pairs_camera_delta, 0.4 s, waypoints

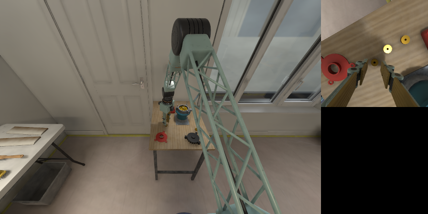R 58 146 1066, 0 79 61, 59 -49 64, 41. Base. Camera 830, 0 -79 -61

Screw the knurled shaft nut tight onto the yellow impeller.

position x=+0 y=+28 z=+22 rotation rx=+0.2 ry=+0.2 rz=+0.2 | base forward=+0 left=+0 turn_left=+0.0
